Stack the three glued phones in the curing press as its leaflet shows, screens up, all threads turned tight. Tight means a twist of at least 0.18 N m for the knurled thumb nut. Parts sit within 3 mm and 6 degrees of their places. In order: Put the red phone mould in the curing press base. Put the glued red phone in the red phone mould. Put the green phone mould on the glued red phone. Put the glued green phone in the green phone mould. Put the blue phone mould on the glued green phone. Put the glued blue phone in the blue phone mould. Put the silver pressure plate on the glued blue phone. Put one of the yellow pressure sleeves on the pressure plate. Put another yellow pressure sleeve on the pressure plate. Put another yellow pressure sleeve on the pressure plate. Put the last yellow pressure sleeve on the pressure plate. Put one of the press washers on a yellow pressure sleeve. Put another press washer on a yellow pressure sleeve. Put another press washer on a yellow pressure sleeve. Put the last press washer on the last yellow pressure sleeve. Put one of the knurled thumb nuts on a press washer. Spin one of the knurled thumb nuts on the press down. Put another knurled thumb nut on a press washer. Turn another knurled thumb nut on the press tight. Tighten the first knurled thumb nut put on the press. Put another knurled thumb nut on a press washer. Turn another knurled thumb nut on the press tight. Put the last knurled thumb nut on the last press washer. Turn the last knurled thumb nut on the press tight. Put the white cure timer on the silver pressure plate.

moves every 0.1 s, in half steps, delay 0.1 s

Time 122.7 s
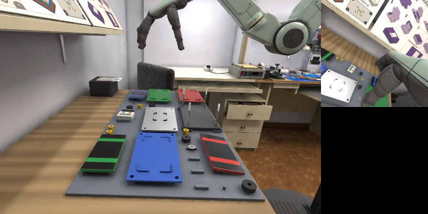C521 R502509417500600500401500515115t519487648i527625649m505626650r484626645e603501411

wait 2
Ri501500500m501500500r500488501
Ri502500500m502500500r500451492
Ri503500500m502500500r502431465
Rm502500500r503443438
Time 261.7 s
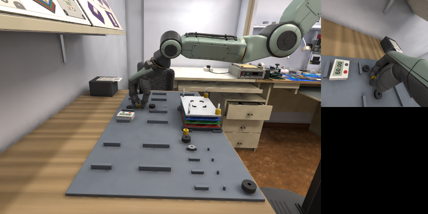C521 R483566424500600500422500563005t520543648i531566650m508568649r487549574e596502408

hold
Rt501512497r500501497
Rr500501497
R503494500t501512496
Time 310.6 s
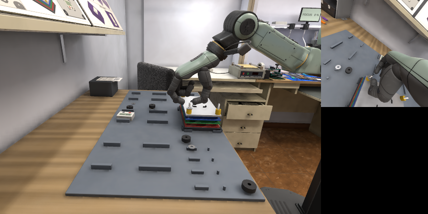C521 R524551384500600500400500506009t522536628i523576630m508553589r487548580e636517405

R443496561
R436504571
R434512573
R433516572
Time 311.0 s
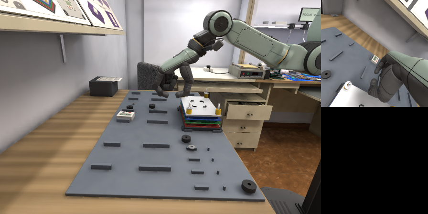C521 R511550399501600500400501506009t522536628i523576630m508553589r487548580e625515406

R433518572
R433520572
R433524572
R434526570
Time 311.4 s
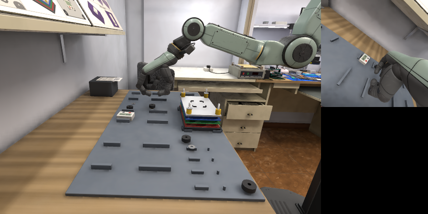C521 R496554415501600500400501506009t522536628i523576630m508553589r487548580e612511411

R437526570
R436526569
R441524563
R449522554
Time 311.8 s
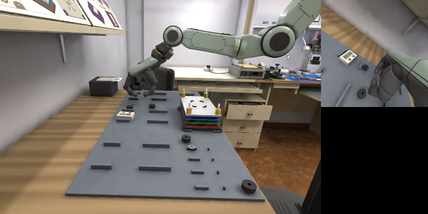C521 R481560430501600500400501506009t522536628i523576630m508553589r487548580e598503417

R463518539
R477514525
R488508513
hold
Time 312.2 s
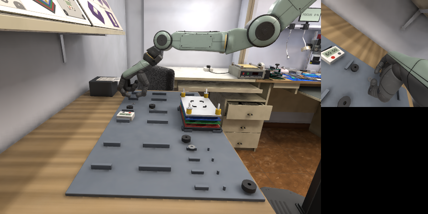C521 R474564438501600500400501507009t522536628i523576630m508553589r487548580e588496422

hold
hold
hold
R499512499
